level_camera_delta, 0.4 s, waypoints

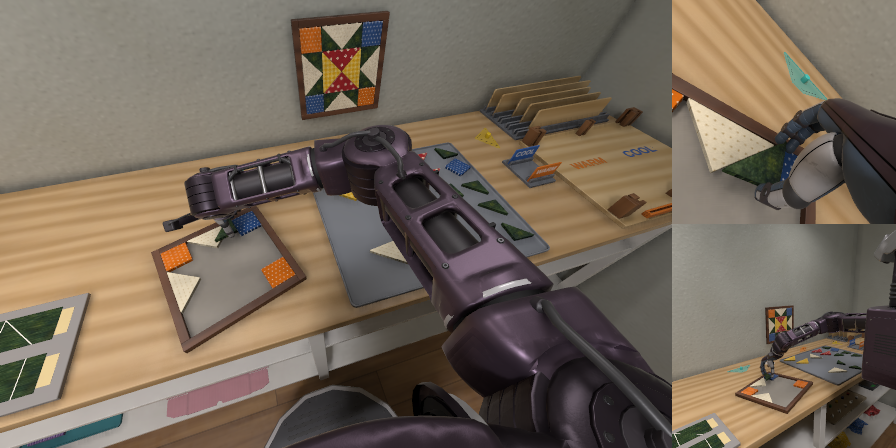R -245 473 376, 0 100 0, -38 0 93, 42, tips 14 11 105, 20 66 106, 5 65 105, -8 34 52, -18 33 48. Base. Head -17 52. Camera 518, 0 78 62, 100 0 0

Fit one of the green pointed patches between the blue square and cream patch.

R501504500500500500485t500503500i499497500m500499500r500500500l501500500 B500500500
